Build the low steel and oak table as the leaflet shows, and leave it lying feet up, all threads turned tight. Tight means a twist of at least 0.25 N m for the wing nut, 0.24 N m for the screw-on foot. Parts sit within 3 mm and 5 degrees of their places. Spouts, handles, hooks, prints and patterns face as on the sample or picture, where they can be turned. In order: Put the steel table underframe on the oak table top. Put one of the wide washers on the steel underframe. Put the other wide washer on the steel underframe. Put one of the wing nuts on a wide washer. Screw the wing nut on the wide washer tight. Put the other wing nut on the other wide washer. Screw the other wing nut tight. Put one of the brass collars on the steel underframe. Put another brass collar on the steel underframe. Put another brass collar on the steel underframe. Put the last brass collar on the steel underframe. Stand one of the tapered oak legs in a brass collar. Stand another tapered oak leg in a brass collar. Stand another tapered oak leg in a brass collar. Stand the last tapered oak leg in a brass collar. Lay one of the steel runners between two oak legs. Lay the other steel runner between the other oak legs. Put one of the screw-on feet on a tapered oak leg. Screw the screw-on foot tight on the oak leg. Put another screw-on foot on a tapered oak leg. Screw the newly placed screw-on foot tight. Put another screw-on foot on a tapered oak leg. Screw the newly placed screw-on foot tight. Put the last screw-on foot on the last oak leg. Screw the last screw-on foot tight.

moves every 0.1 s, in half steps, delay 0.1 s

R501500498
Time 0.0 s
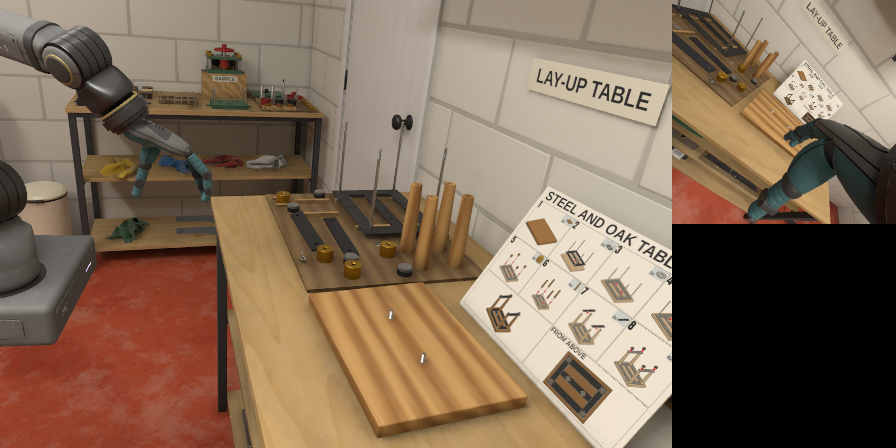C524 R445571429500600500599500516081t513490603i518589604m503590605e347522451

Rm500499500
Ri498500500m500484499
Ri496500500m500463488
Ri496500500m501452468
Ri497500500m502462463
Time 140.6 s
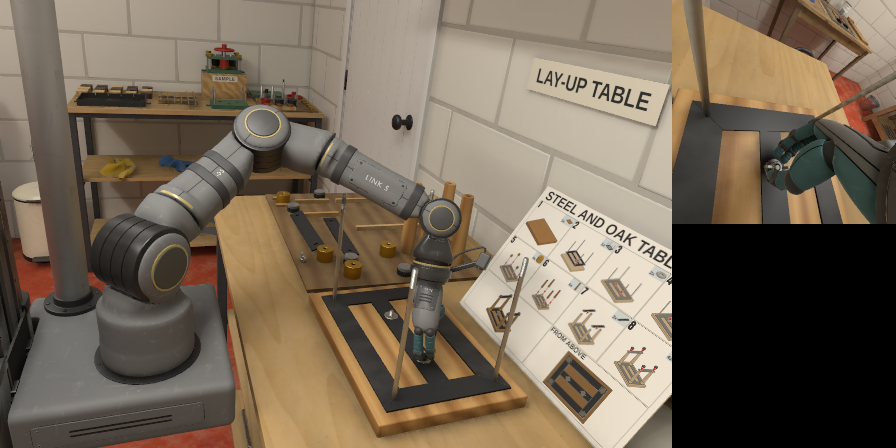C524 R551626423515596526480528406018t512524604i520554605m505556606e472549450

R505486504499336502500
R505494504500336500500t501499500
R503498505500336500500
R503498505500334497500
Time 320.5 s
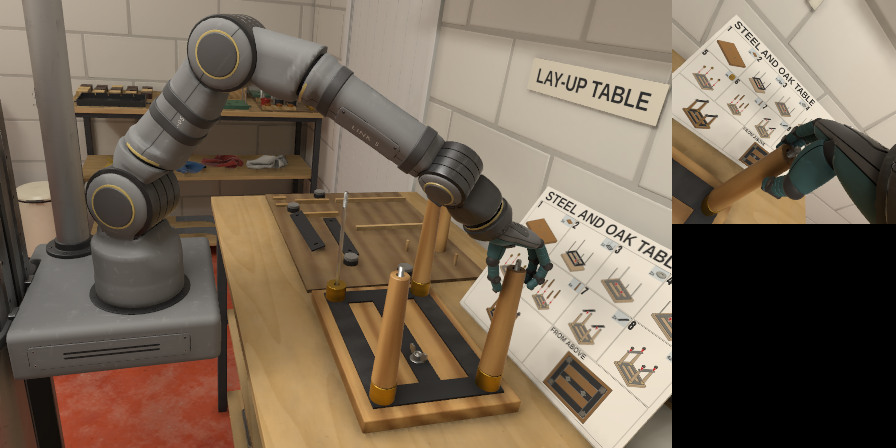C524 R573588411516599505597483516038t512513605i520565605m505564605e470517417

hold
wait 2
R500482500
R500460500t500499500i500502500m500502500
R500426503500498500500
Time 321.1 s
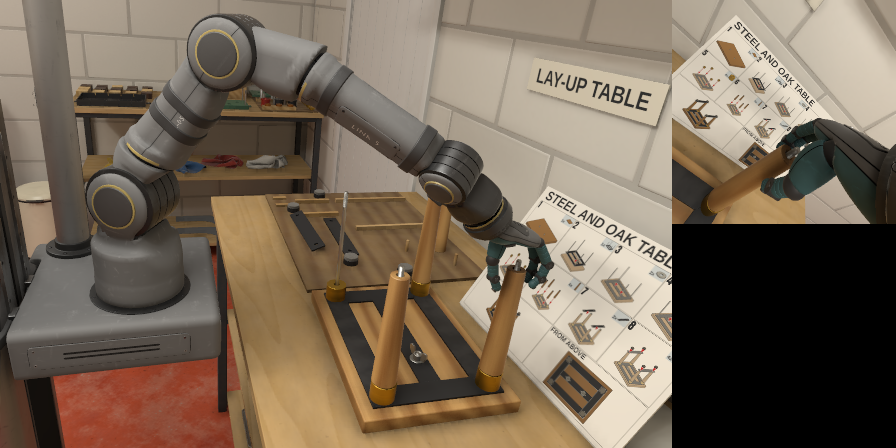C524 R573586411516599505597483516040t512513605i520565605m505565605e469517418

R499404510
R498404546497494503500
R497418581499490504500
R498442608498488506500
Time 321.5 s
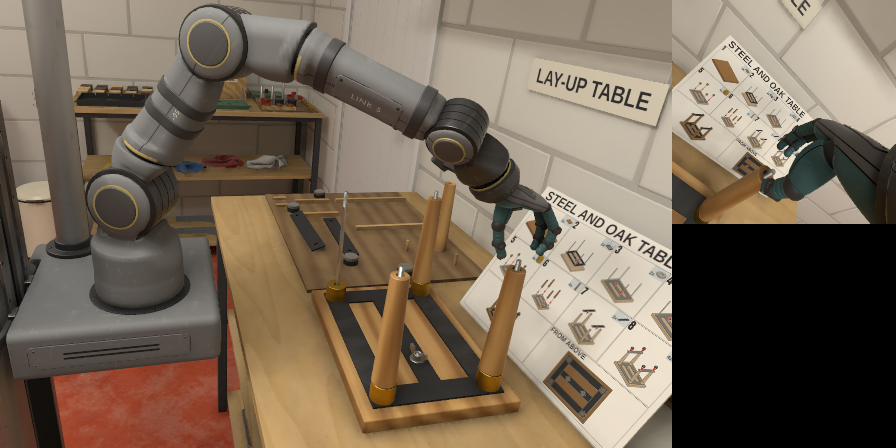C524 R573572416515599505597484519042t512512605i520567605m505567605e466515421

R500464612498488506500
R504488592497490503500
R507504566
R506508539499496502500
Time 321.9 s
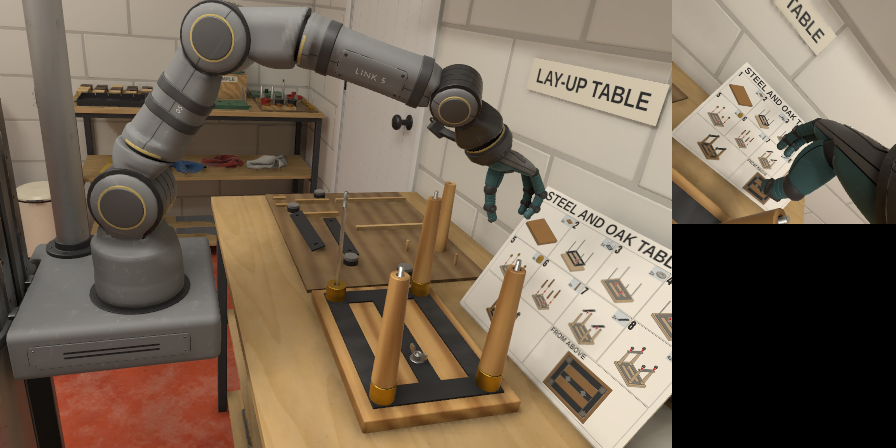C524 R573568431513599504596487525042t512512605i520567605m505567605e466514426

hold
R502504507500498500500
hold
hold
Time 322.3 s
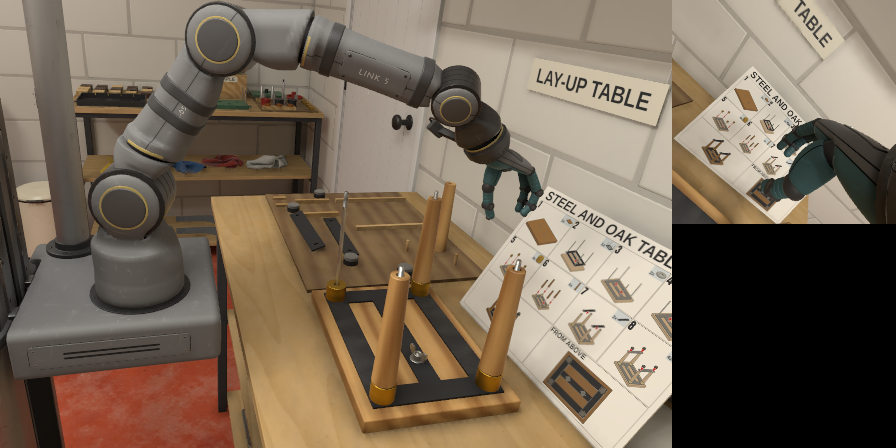C524 R574569434512599504596487526042t512512605i520567605m505567605e466515427

hold
hold
B499502499
B497506497
R500498500 B494511494
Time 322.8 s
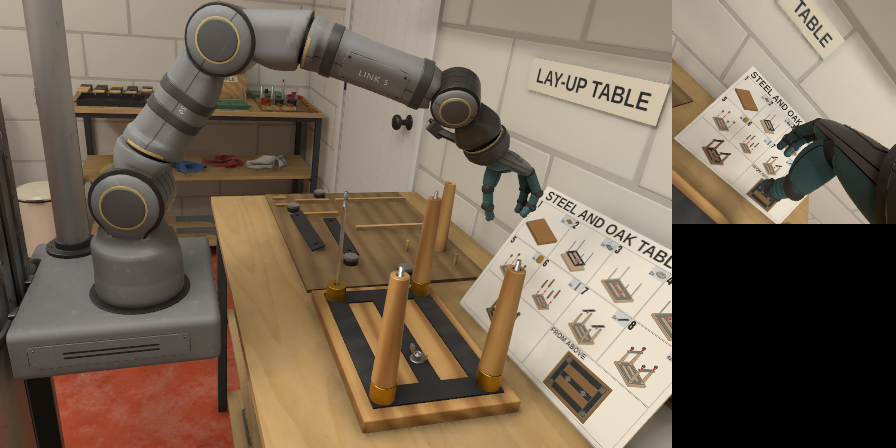C524 R573569434512599504596487526042t512512605i520567605m505567605e465515427

B491515491
B489519488
B487523486
B485528484
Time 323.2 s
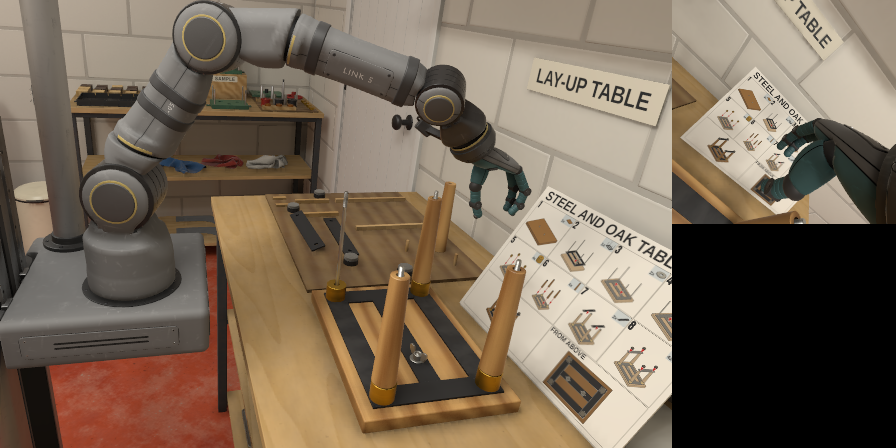C524 R567569435513599504597487523042t512512605i520567605m505567605e459515432

B482532481
B480536479
B478539477
B476543475
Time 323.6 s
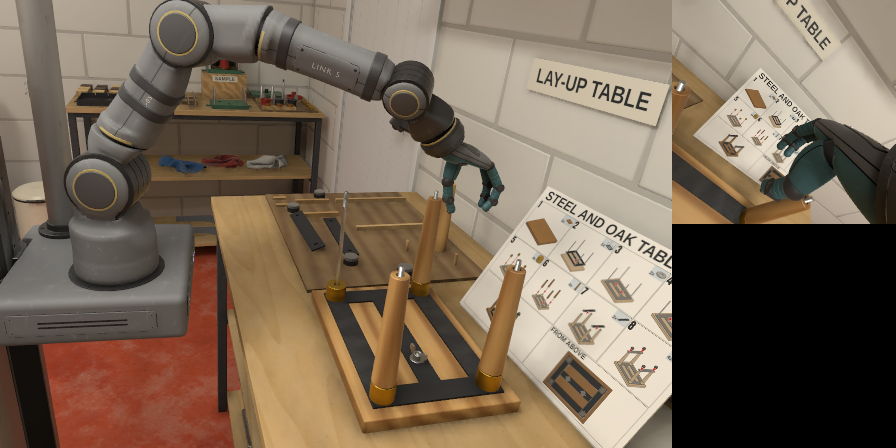C524 R556569438513599503598487517042t512512605i520567605m505567605e448515441

B475546473
B473549471
B471552469
B470556467
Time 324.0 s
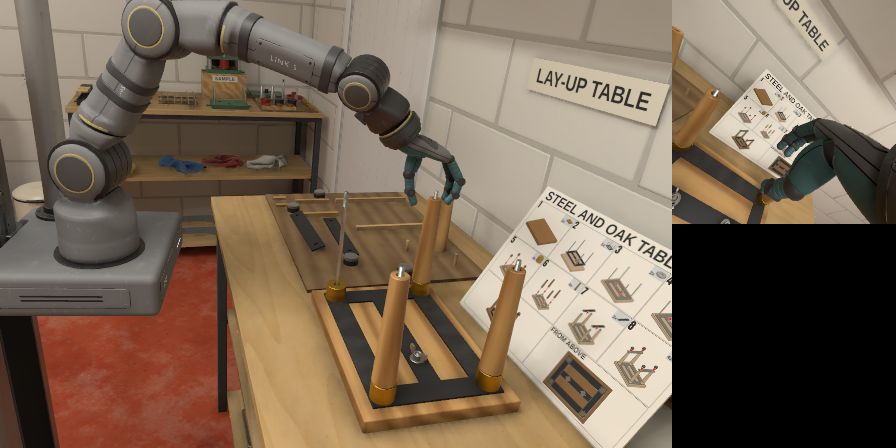C524 R541569443513599502599487509042t512512605i520567605m505567605e434515455

B469559466
B467561465
B466562463
B466564462
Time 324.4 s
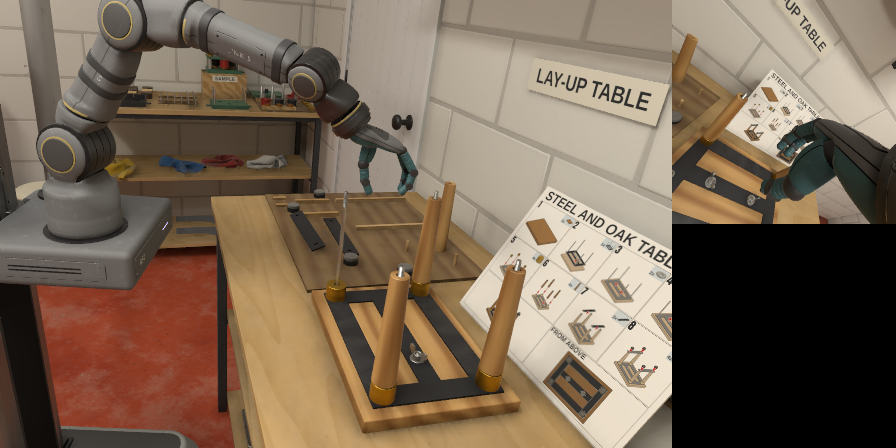C524 R523569451513599501599487498042t512512605i520567605m505567605e417515474

B465566461
B464567461
B464568460
B464568460
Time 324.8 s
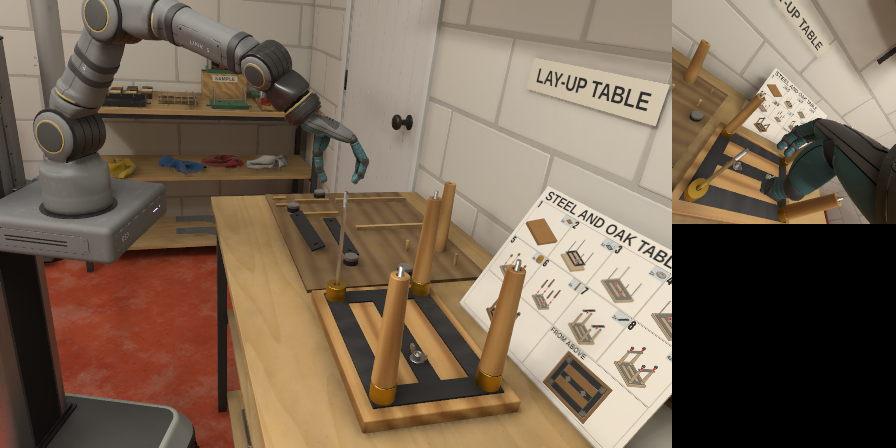C524 R504569462513599499598487487042t512512605i520567605m505567605e402515497

B463569460
B463569460
B463569460
B464568460
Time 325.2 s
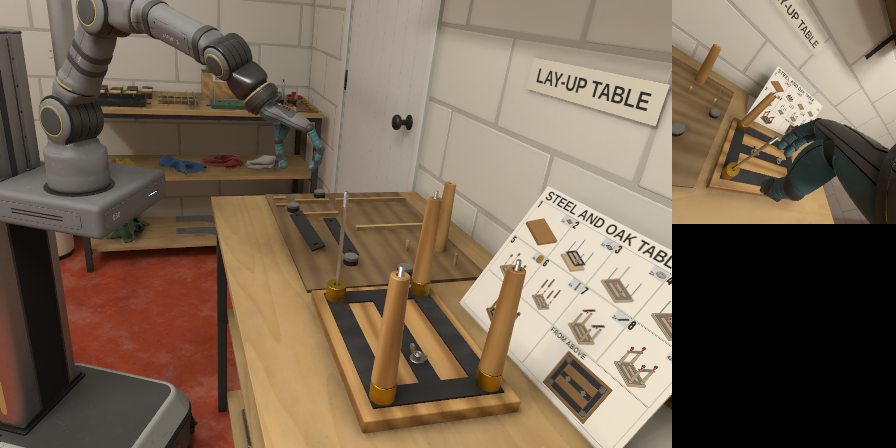C524 R486569476513599497596487476042t512512605i520567605m505567605e389515523

B464567460
B465566461
B465565462
B466563463
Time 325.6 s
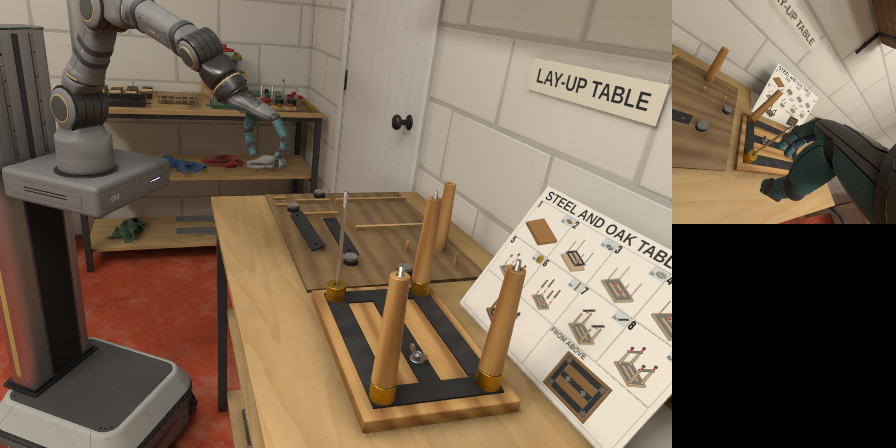C524 R470569491513599496593487465042t512512605i520567605m505567605e379515548

B467561464
B468559466
B470556467
B471553469
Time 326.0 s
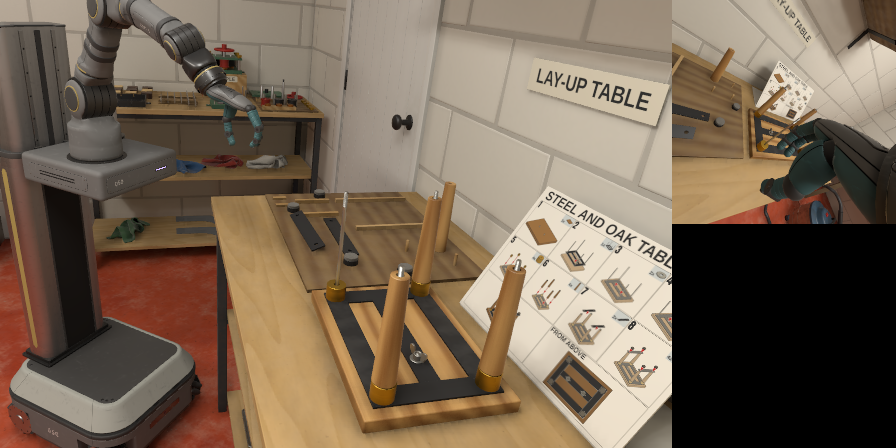C524 R457569506512599495589487456042t512512605i520567605m505567605e373515572

B472550470
B474548472
B476544474
B478541476
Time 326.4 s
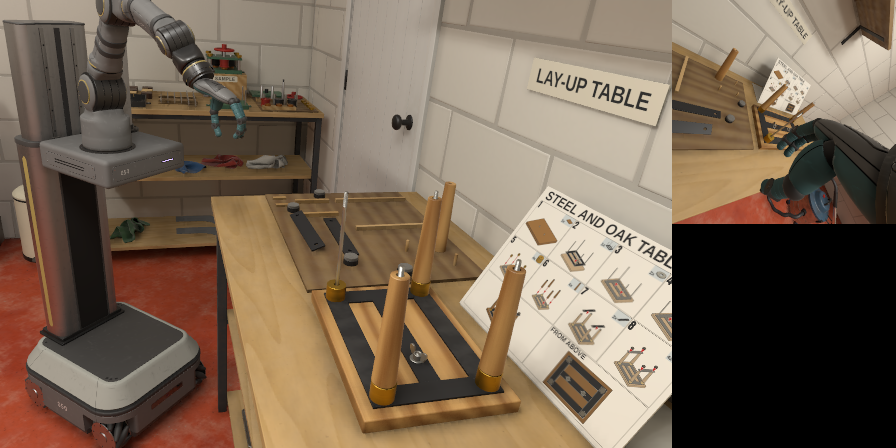C524 R448569519512599494585487448042t512512605i520567605m505567605e369515592

B480537478
B482533481
B484528483
B486524485
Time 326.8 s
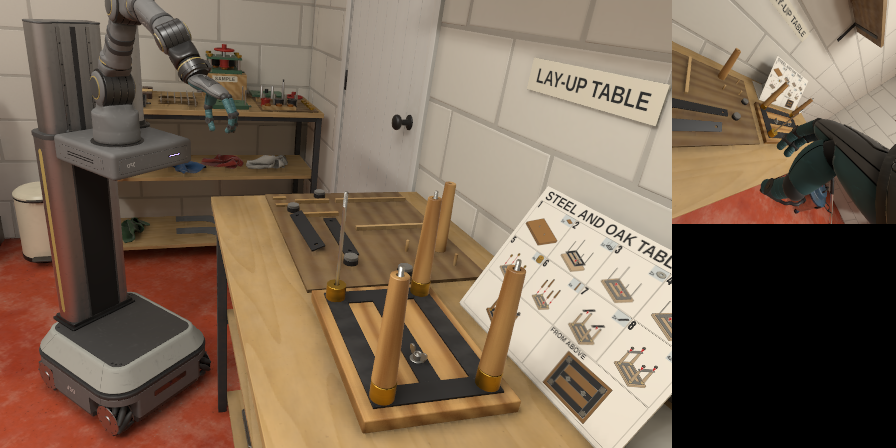C524 R443569529511599493581487444042t512512605i520567605m505567605e368515606

B488520488
B491516491
B493512493
B496508495
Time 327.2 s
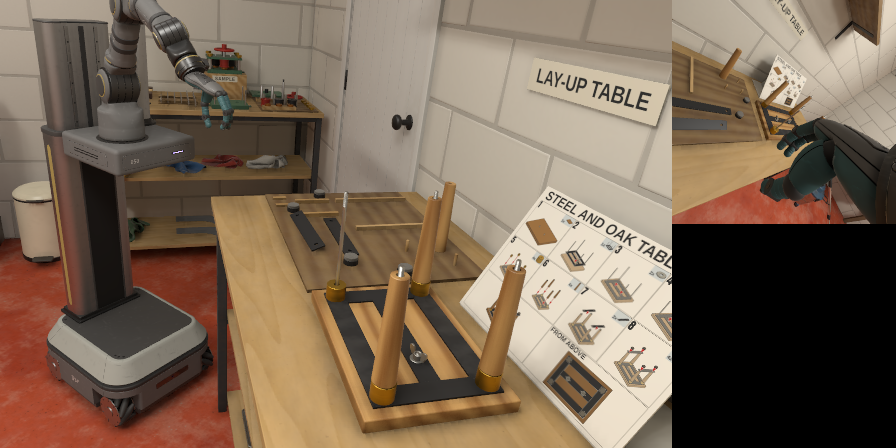C524 R440569534511599493580487441042t512512605i520567605m505567605e368515613

hold
B501503498
B503508496
B505515492
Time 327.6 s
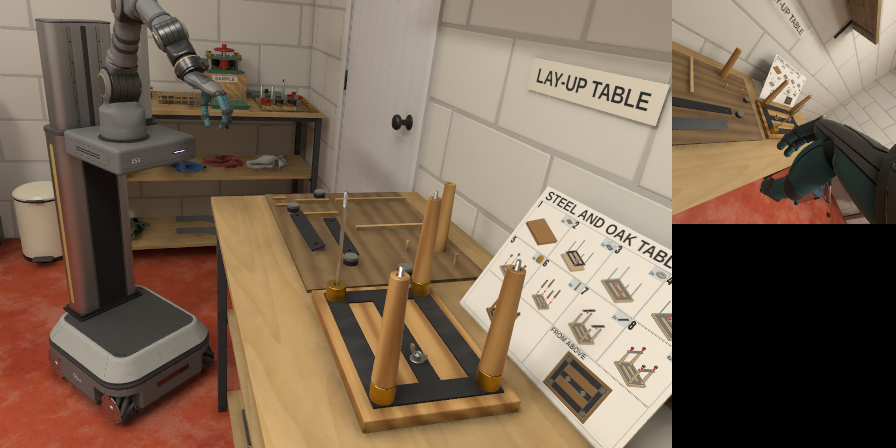C524 R440569534511599493579487440042t512512605i520567605m505567605e369515615

B507522488
B509528484
B511533481
B513538478
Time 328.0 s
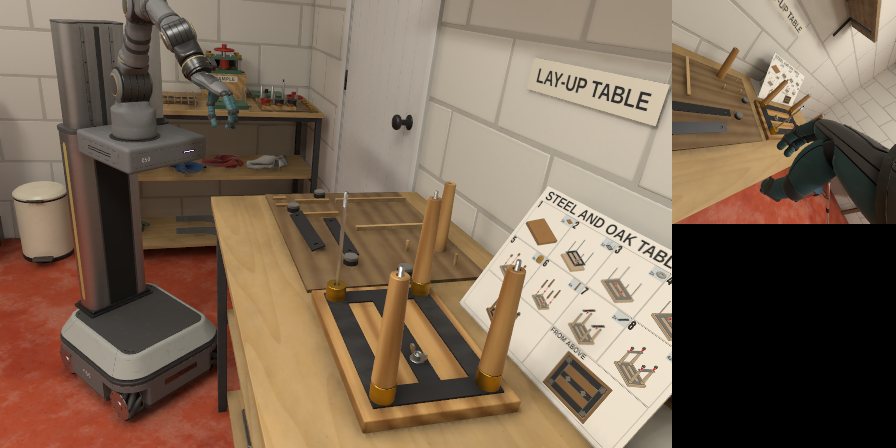C524 R444569537511599492577487437042t512512605i520567605m505567605e377515620

B515544474
B517549471
B518554469
B520557467
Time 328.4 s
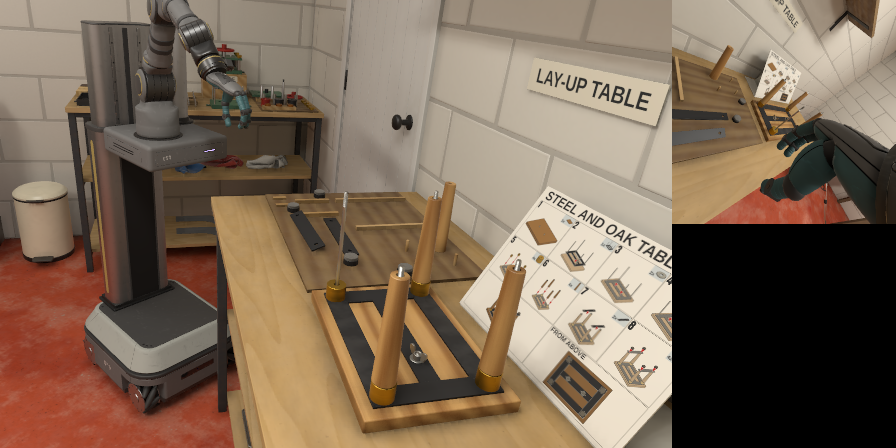C524 R452569540510599491571487431042t512512605i520567605m505567605e391515629

B521561465
B523564463
B524567461
B525569460
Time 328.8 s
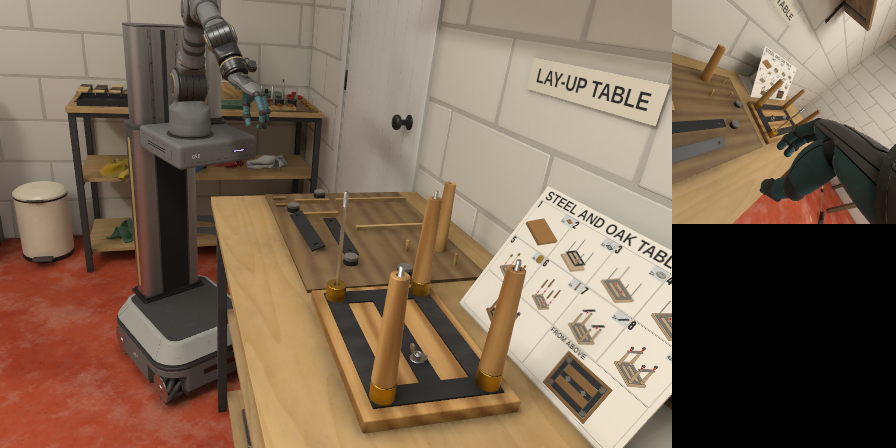C524 R464569544509599490563487424042t512512605i520567605m505567605e412515638

B525570459
B525571459
B526572458
B526572458
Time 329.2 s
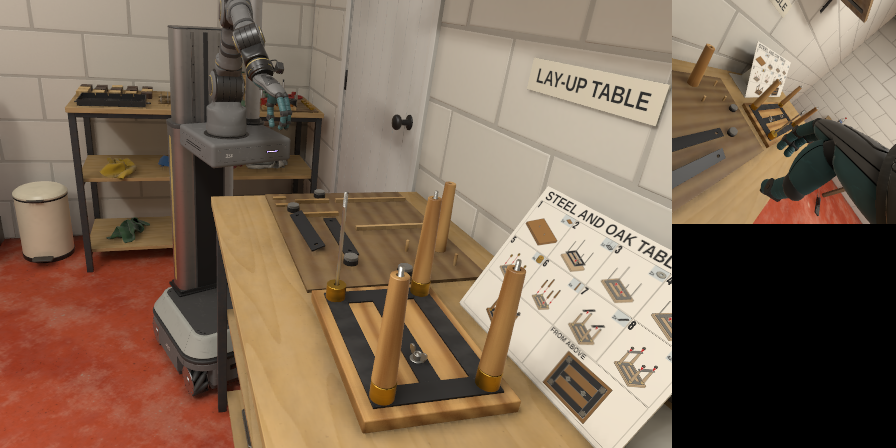C524 R476569546508599489554487417042t512512605i520567605m505567605e437515646

B526571459
B525569460
B524567461
B523565462
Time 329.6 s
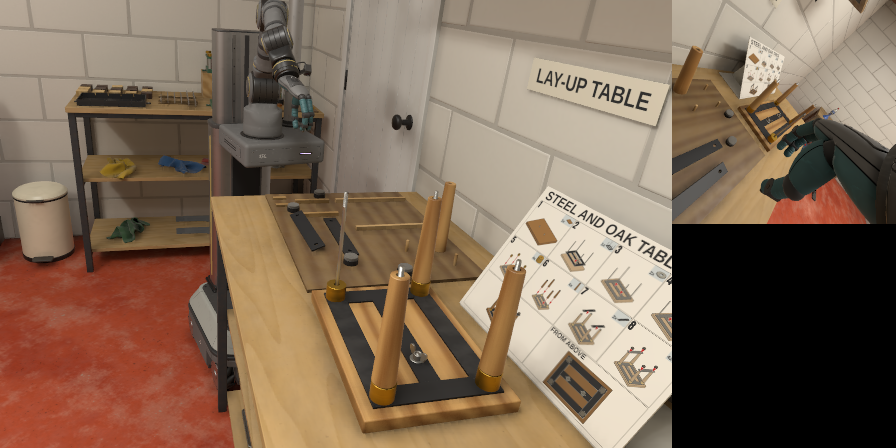C524 R490569547506599488544487411042t512512605i520567605m505567605e462515651

B522563463
B521560465
B519556468
B518551471
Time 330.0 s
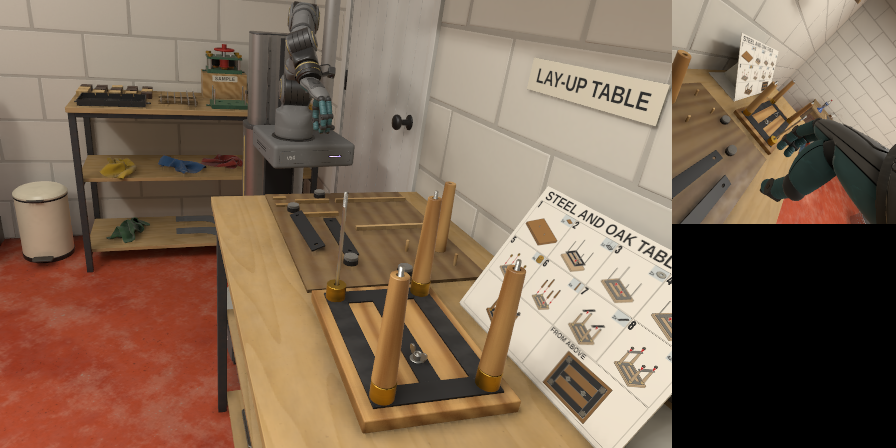C524 R501569547505599488534487407042t512512605i520567605m505567605e484515653

B516546473
B514541476
B512536479
B510530482
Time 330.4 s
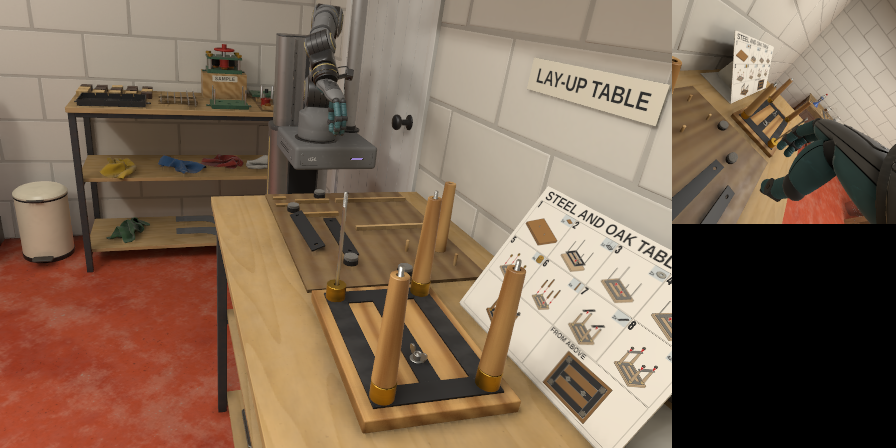C524 R508569546504599488527487405042t512512605i520567605m505567605e499515653

B508524486
B506518490
B504512493
B502506497
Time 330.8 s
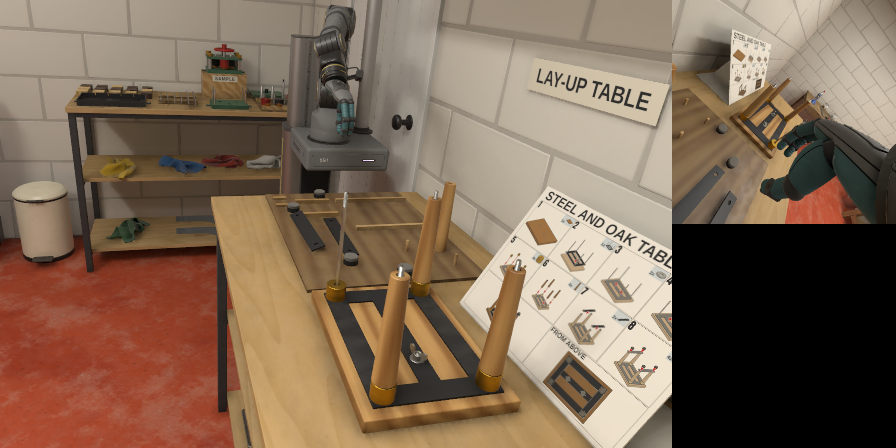C524 R512569545504599487524487404042t512512605i520567605m505567605e506515653

hold
hold
R511492509500498500500
R528486516502496501500
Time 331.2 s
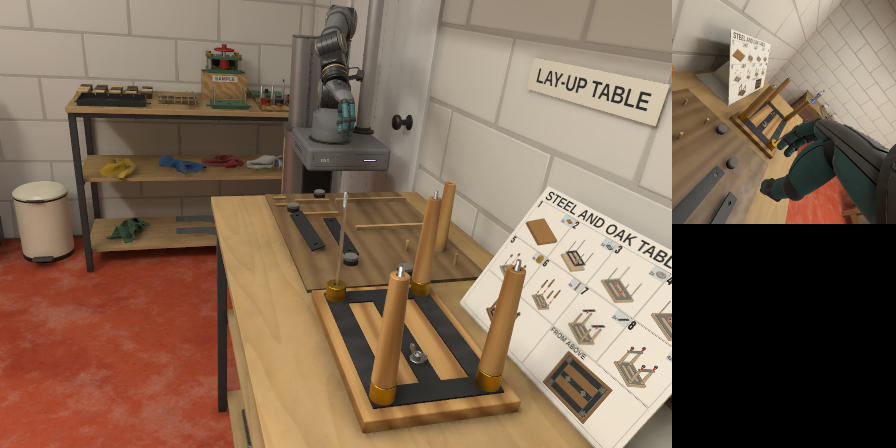C524 R512569545504599487524487404042t512512605i520567605m505567605e507514653

R563488519503490503500
R592496518503488503500
R620510510506484502500
R637522505506484502500
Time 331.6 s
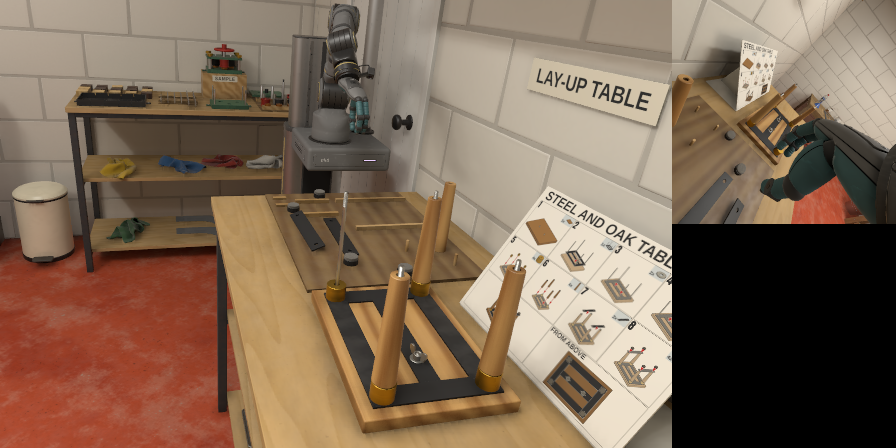C524 R524568548503599489530489405042t512512605i520567605m505567605e510514654

R645532499506484502500
R647536496505484504500
R647540493505484504500
R645544492505482504500
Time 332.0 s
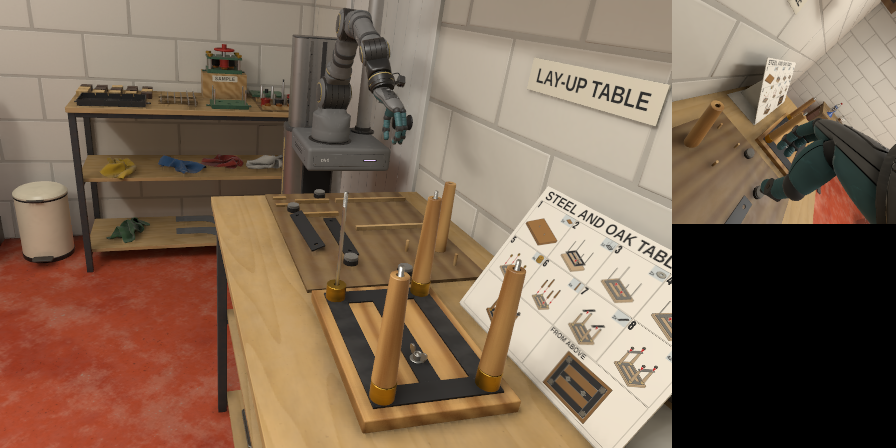C524 R547573548502600493538492408042t512512605i520567605m505567605e517517650

R645546489505482504500
R642550486503484503500
R629554483503484503500
R612556482503486503500
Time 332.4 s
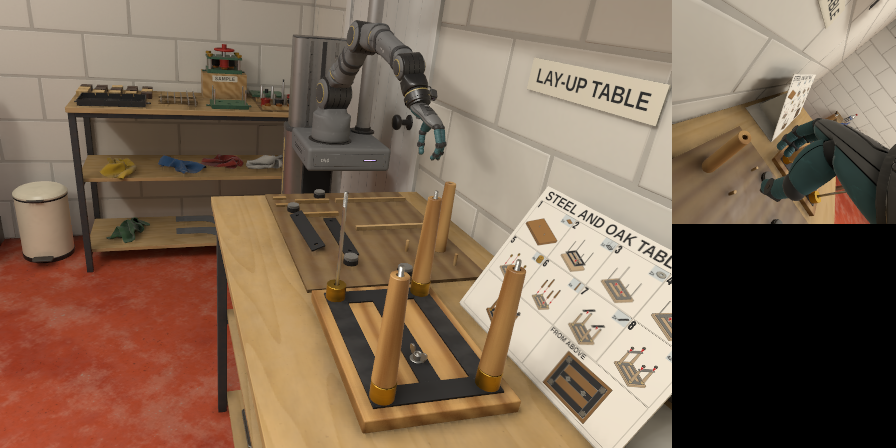C524 R569580546500600495547496412042t512512605i520567605m505567605e526526643

R578552479503488503500
R545544481502492501500
R519528484
hold
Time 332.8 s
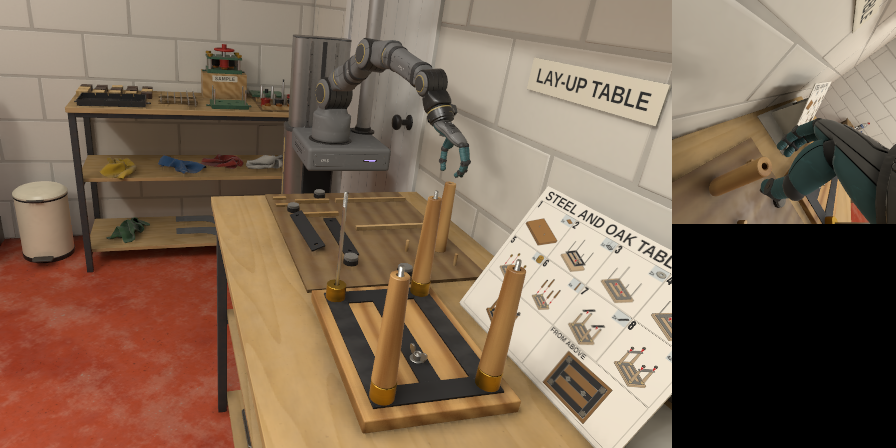C524 R579588543499600497551498414042t512512605i520567605m505567605e532535637

hold
R498502499
hold
hold
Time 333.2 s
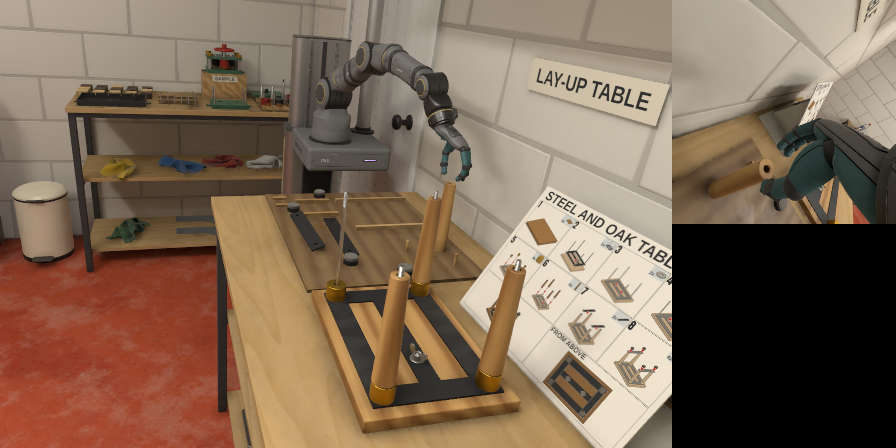C524 R579589542499600496551497414042t512512605i520567605m505567605e532536636

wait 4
R497498500
hold
hold
R500512500
R500526500
R500542500
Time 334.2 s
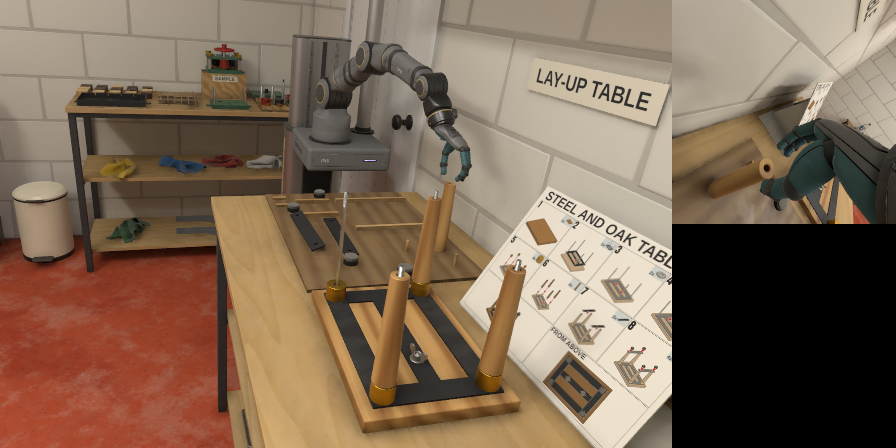C524 R579590543499600496551497414042t512512605i520567605m505567605e532536636

R500550500
R499550502
R497544500
R497528500
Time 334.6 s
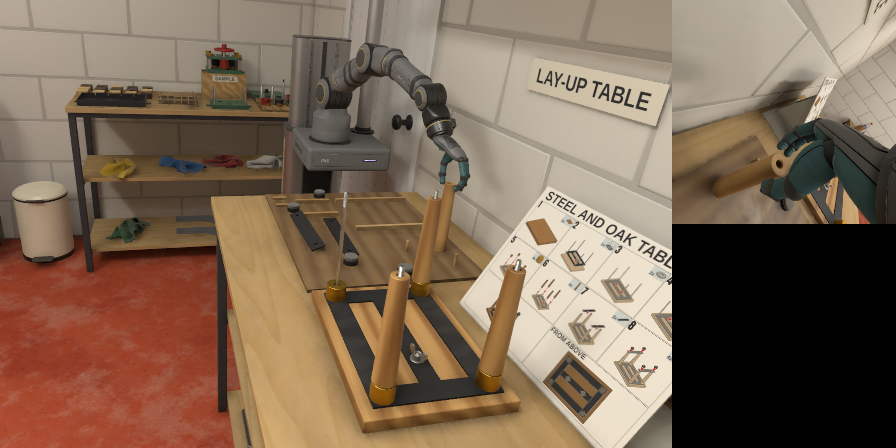C524 R580597543499600496551497414042t512512605i520567605m505567605e532538636

hold
hold
Rt500503500i500497500m500498500
Rt500506500i500495500m500495500
